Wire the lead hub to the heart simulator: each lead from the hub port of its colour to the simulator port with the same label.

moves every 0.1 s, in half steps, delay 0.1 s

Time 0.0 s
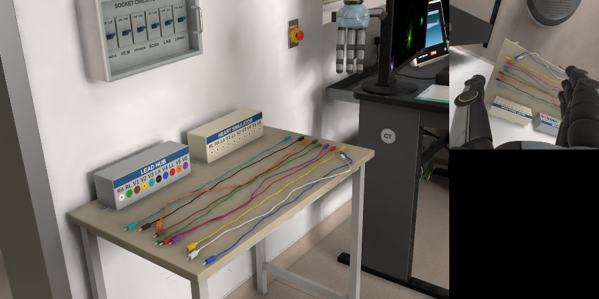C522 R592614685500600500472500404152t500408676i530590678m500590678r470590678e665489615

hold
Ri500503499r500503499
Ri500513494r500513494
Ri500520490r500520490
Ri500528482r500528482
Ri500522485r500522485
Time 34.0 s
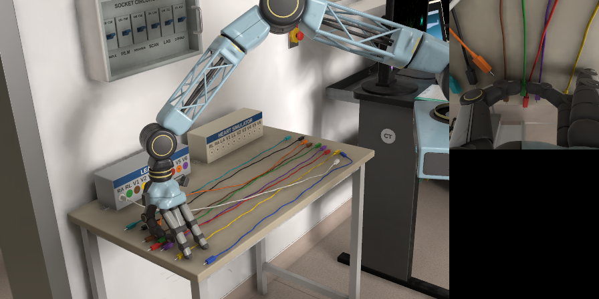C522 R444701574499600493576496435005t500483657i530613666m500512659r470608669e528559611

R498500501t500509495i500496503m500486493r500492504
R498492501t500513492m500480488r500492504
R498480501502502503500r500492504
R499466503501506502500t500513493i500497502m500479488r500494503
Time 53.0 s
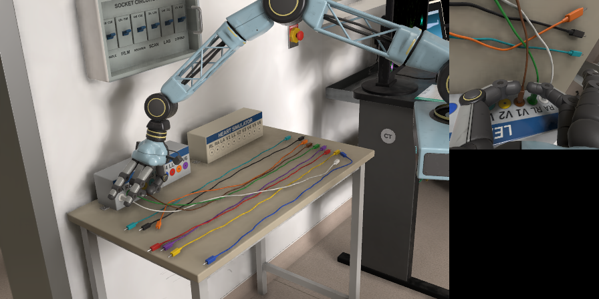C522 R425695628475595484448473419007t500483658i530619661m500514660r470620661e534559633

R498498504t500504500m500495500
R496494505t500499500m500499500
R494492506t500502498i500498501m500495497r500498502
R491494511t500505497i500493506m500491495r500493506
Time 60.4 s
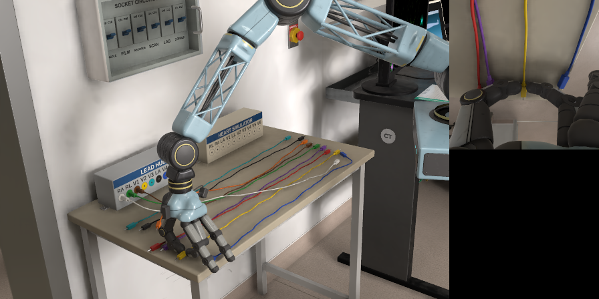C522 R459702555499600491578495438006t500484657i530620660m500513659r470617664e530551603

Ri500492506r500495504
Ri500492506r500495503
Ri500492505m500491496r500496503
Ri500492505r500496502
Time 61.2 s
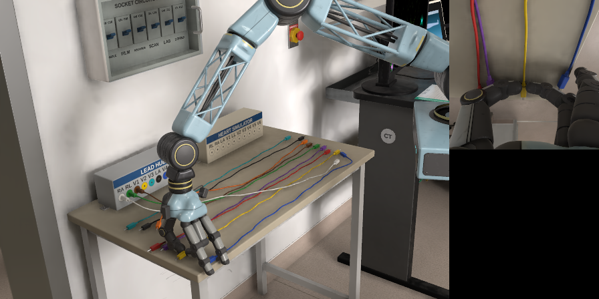C522 R459702555499600491578495438005t500484657i530603672m500513659r470605672e530551603

R501462504500502500500i500497501
R496446512499510498500t500513492i500497501m500479487
R495434525496524498500i500497501r500504497
R490432550494538499500
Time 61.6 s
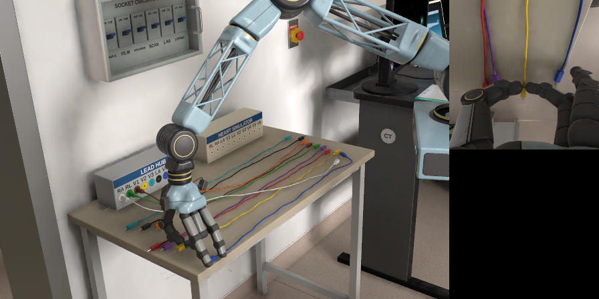C522 R458693557499600490576494435004t500485657i530597675m500513659r470603673e534545605

R483436579492550498500
R476448601489558498500
R472464616489564498500
R470480624489564498500
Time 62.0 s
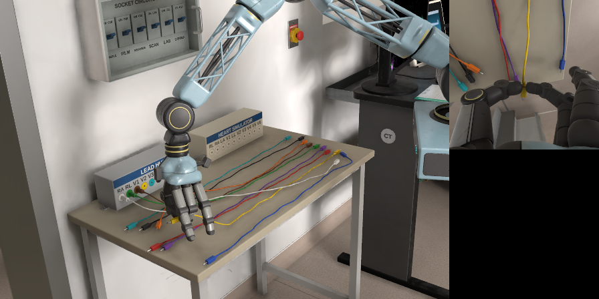C522 R455682570496599486553490416004t500485657i530596676m500513659r470602674e539538613

R468492625489564498500
R467502626489564498500
R467510623490564499500
R465518623490564499500
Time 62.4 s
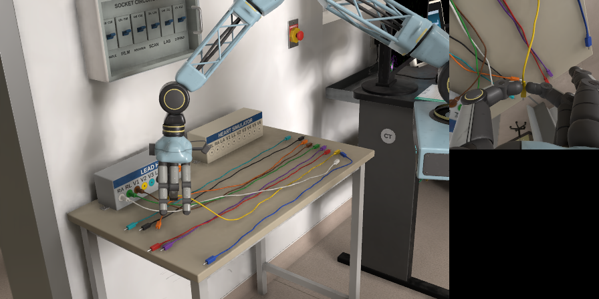C522 R449680594490598482510483402004t500485657i530596676m500513659r470602674e543538625

R462526619490564499500
R461532613490562499500
R461534596492556498500
R464538580494546499500
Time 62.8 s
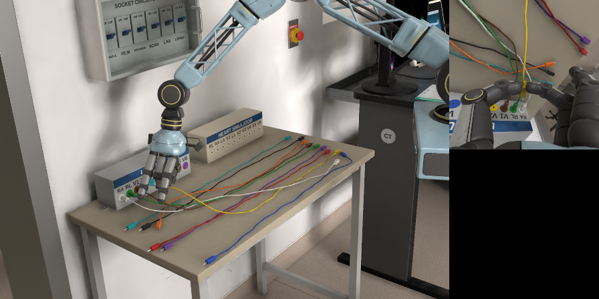C522 R440685621482596481462475411004t500485657i530596676m500513659r470602674e542546635

R466538561496534501500
R471536543498522501500
R477528530
R484520516
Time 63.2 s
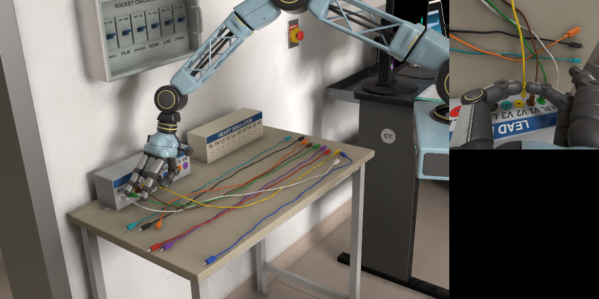C522 R434692632479596482444473422004t500485657i530596676m500513659r470602674e539553637

R490508509501500502500
hold
R498500501
R500500500
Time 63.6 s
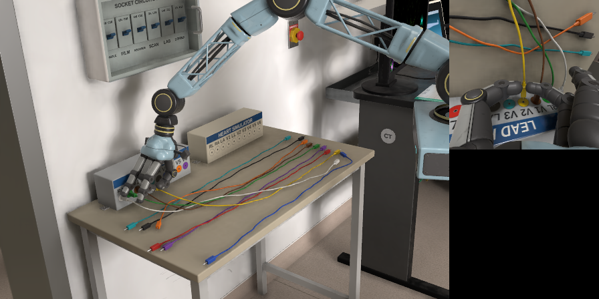C522 R432694634478596483443473422004t500485657i530596676m500513659r470602674e538556638

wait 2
R500500500
hold
R498500501498498501500
R495498503
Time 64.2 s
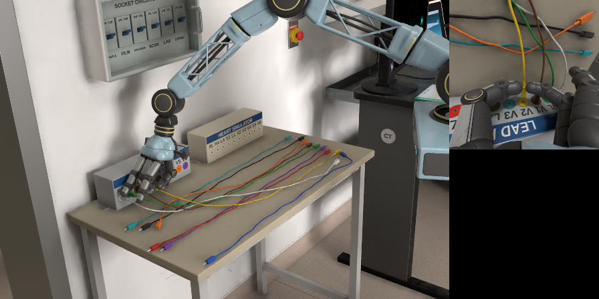C522 R432694635478596483443473422004t500485657i530596676m500513659r470602674e538556638

R494500506
R493500507499500498500
R491500508
R490498509
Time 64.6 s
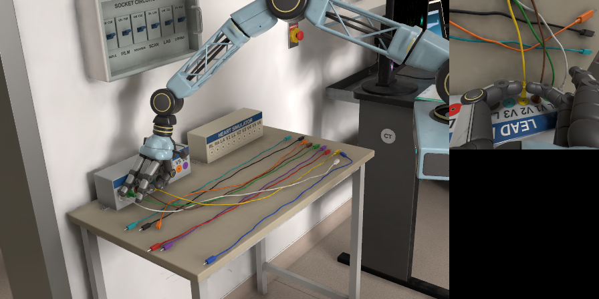C522 R430694635478596482444472422004t500485657i530596676m500513659r470602674e537558639

R490500509
R488500508
R492500506
hold
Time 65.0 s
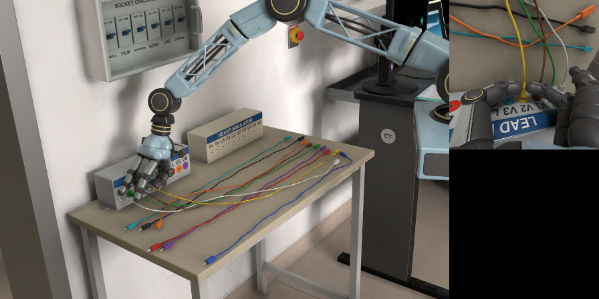C522 R429694636478596481444472422004t500485657i530596676m500513659r470601674e537559639

hold
Rt500507496m500489494r500501500
R496500505t500501500m500499500
R498500501t500499500m500500501
R502500499t500499500m500500499
